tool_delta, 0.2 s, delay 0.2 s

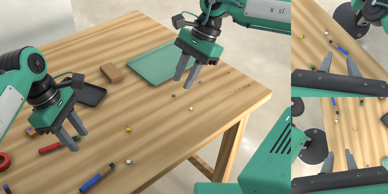R 96 509 615, -35 90 -27, -61 0 79, 30. L -156 557 462, 40 91 -11, -28 1 -96, 38. Camera 706, 0 68 73, 100 0 0

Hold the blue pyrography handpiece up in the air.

R540482571473525541500 L493519533529519447500
